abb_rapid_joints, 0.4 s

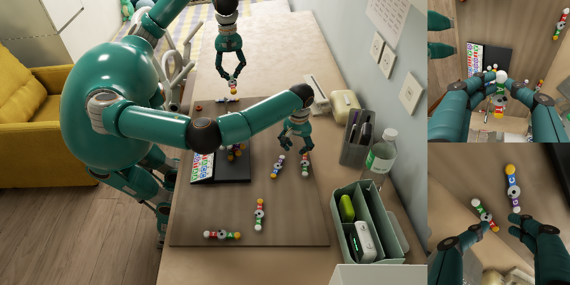R joints 107 52 -75 64 97 -84 -108, 644 -187 858, 2 10 -99, -81 59 5, 30, tips 0 -24 146, 12 23 146, -12 23 146. L joints 150 50 -97 98 -51 79 77, 437 2 1046, -3 -9 -100, 100 8 -3, 10, tips 0 17 146, 12 -11 146, -12 -10 146. Torso joints 391. Base. Camera 498 -885 1588, -13 71 -69, 99 6 -13
T_ROB_R: MoveAbsJ [107.4,52.1,-74.9,64.4,96.7,-84.0,-108.2], vmax, fine, tool0;
T_ROB_R: g_MoveTo 29.7;
T_ROB_R: Set_thumb [0.0,-23.7,145.6];
T_ROB_R: Set_index [11.5,22.8,146.3];
T_ROB_R: Set_middle [-11.5,23.4,146.4];
T_ROB_L: MoveAbsJ [150.0,49.9,-96.7,97.8,-51.2,79.1,77.1], vmax, fine, tool0;
T_ROB_L: g_MoveTo 10.3;
T_ROB_L: Set_thumb [0.0,16.8,145.6];
T_ROB_L: Set_index [11.5,-11.5,146.2];
T_ROB_L: Set_middle [-11.5,-9.7,146.5];
Set_torso [391.2];
Set_base [0.0,0.0,0.0];

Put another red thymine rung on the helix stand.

T_ROB_R: MoveAbsJ [105.0,43.5,-74.6,41.7,95.9,-84.6,-150.1], vmax, fine, tool0;
T_ROB_R: g_MoveTo 29.9;
T_ROB_R: Set_thumb [0.0,-23.5,145.5];
T_ROB_R: Set_index [11.5,22.3,146.1];
T_ROB_R: Set_middle [-11.5,23.5,146.3];
T_ROB_L: MoveAbsJ [153.8,44.5,-95.8,96.6,-49.6,77.7,104.5], vmax, fine, tool0;
T_ROB_L: g_MoveTo 0.0;
T_ROB_L: Set_thumb [0.0,-0.8,138.2];
T_ROB_L: Set_index [11.5,0.2,141.1];
T_ROB_L: Set_middle [-11.5,2.0,141.5];
